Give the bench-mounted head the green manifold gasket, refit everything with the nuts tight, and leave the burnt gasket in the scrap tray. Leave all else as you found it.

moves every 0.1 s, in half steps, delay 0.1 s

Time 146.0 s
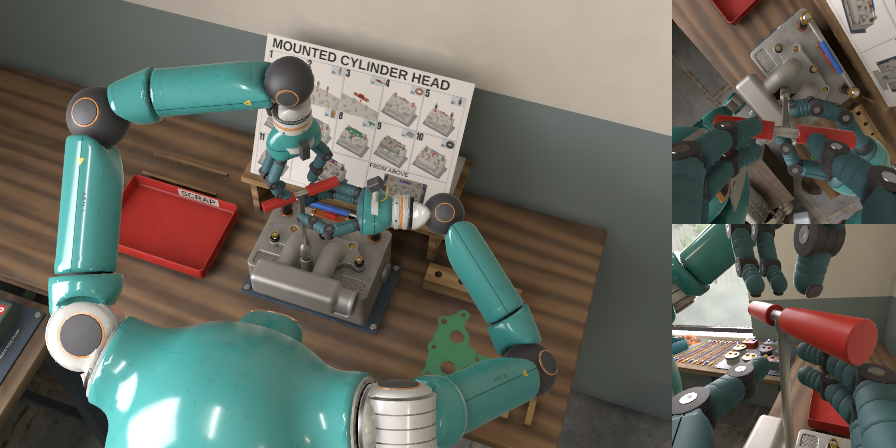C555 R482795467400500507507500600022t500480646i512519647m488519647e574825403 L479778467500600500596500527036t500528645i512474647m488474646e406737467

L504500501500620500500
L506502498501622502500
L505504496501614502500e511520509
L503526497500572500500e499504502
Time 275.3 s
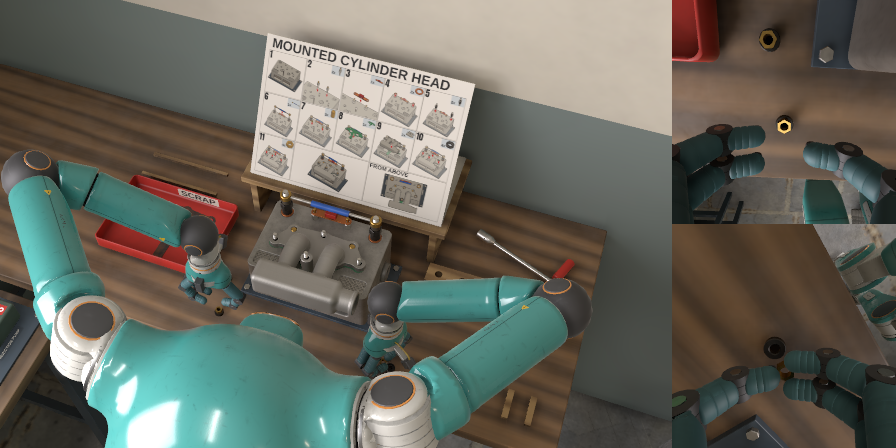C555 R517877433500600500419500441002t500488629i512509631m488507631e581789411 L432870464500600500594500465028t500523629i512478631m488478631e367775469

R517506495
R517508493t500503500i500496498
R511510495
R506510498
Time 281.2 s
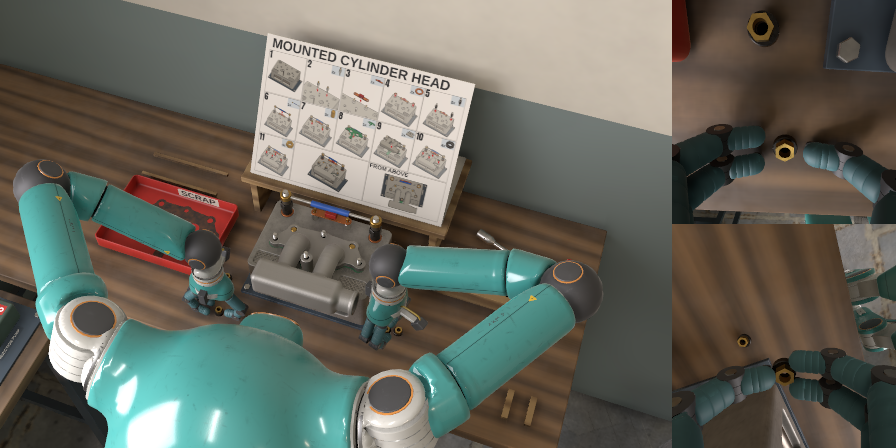C555 R517852441500600500445500417010t500485629i512512631m488511631e581772412 L432882464500600500594500465028t500523629i512478631m488478631e369783470

R480418554499446498500e474450524
R480418554500446500500
R480424554500446500500
R479442558500444500500
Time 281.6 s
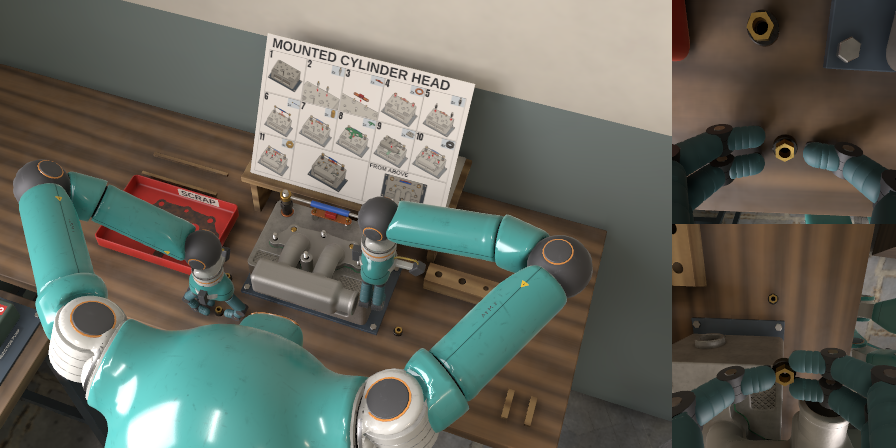C555 R512834453500600500481500402010t500485629i512512631m488511631e575763416 L432882463500600500594500465028t500523629i512478631m488478631e369783470

R478468560499440498500
R476502563499438498500
R476528563500438500500
R483544549500450500500
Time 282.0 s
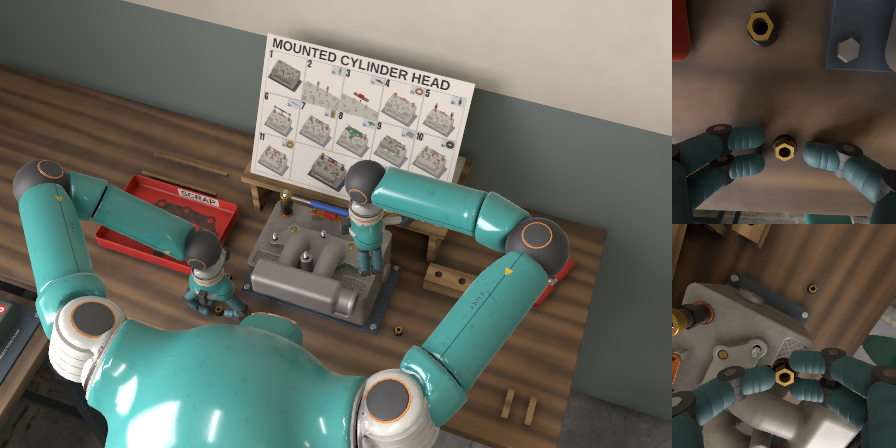C555 R507833466500600499526499403010t500485629i512512631m488511631e567766425 L432882464500600500594500465028t500523629i512478631m488478631e369783470

R488544532500466500500e479524523
R494528516502484501500
R497508505502494501500
hold
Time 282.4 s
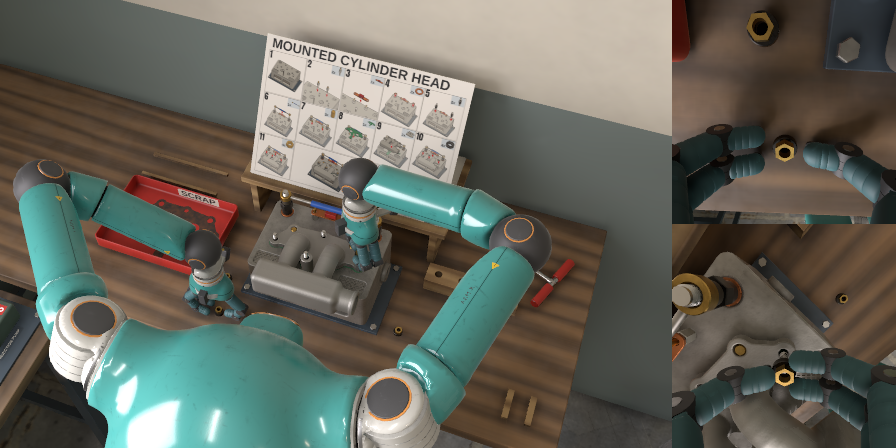C555 R506839471500600500542500409010t500485629i512512631m488511631e565769428 L432882464500600500594500465028t500523629i512478631m488478631e369783470

hold
R500512500
R498522501
R498524499
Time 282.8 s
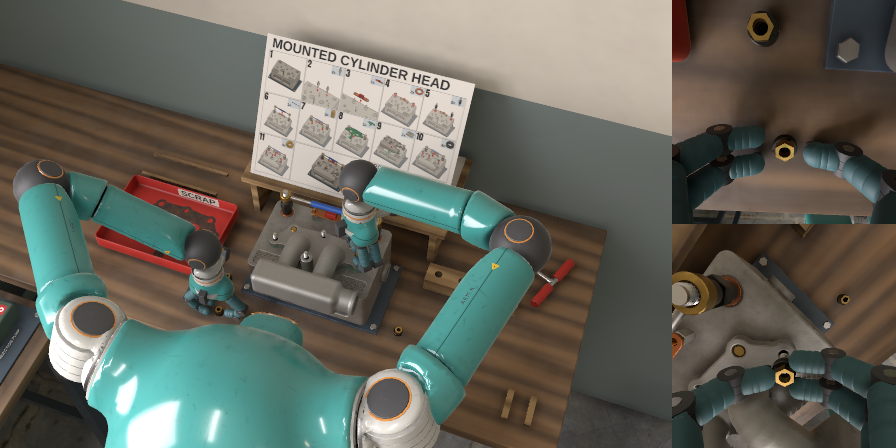C555 R506841471500600500542500409010t500485629i512512631m488511631e564771428 L432882464500600500594500465028t500523629i512478631m488478631e369783470

R498520499
R500518500
R500518500
R500512500
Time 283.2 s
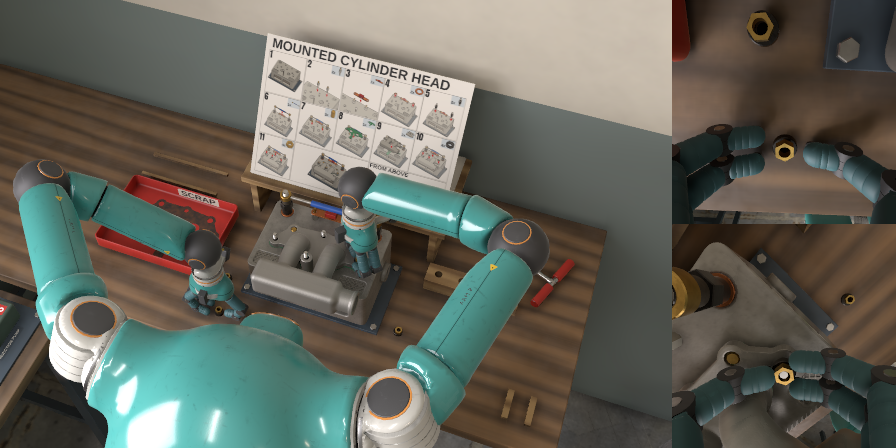C555 R505846471500600500542500409010t500485629i512512631m488511631e564773429 L432882464500600500594500465028t500523629i512478631m488478631e369783470

hold
Rm500494497
Ri500493497
hold
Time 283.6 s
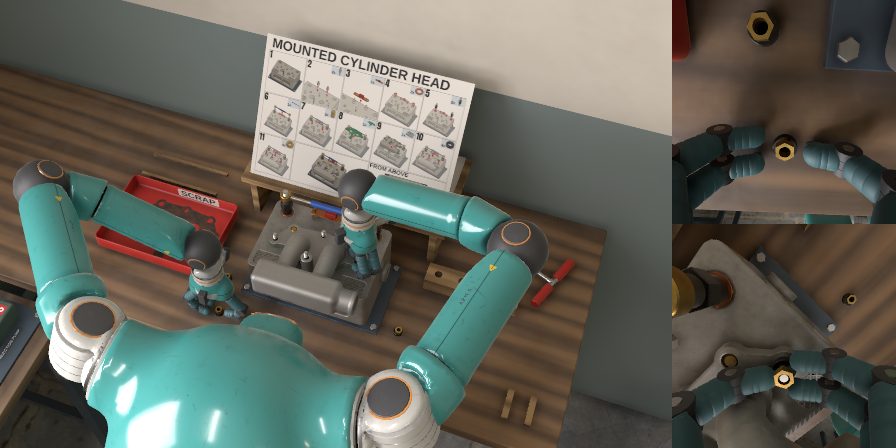C555 R505846471500600500542500409009t500485629i512513631m488509630e564773429 L432882463500600500594500465028t500523629i512478631m488478631e369783470

Rt500505498i500494498m500498499
Rt500502499i500498499m500501500
Rt500498500i500501499m500504501
Rt500495500i500504499m500509501
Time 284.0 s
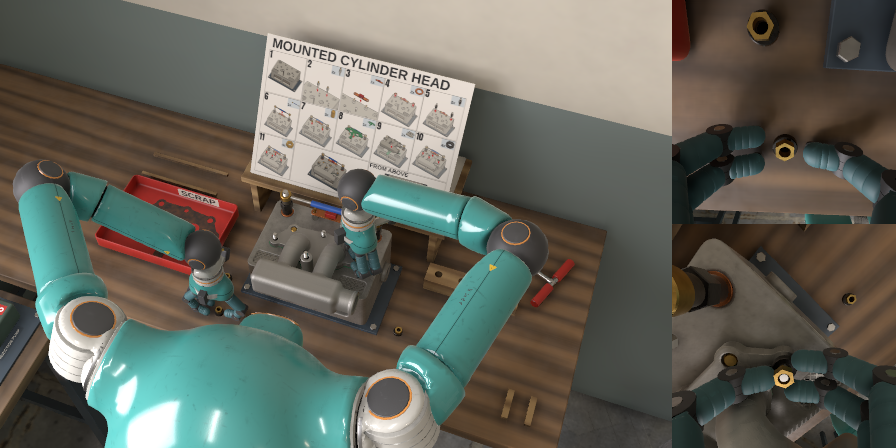C555 R505846471500600500542500409009t500485629i512514632m488508629e564773429 L432882463500600500594500465028t500523629i512478631m488478631e369783470

Rt500493500i500506499m500510501
Rt500492500i500508500m500512501
Rt500496500m500508501
Ri500503500m500504500
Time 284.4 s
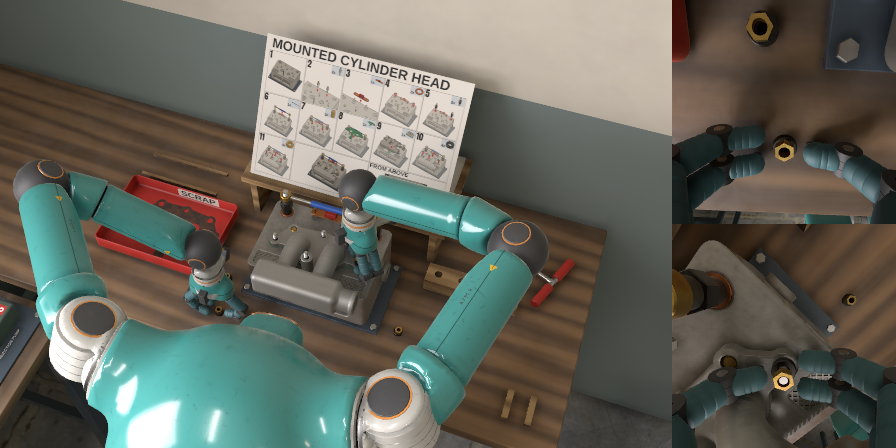C555 R505846471500600500542500409026t500477629i512521631m488520631e564773429 L432882464500600500594500465028t500523629i512478631m488478631e369783470

Rm500501500
hold
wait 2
R503478497500502500500 Lt500497500i500505500m500505500
R508458491500506500500 Lt500496500
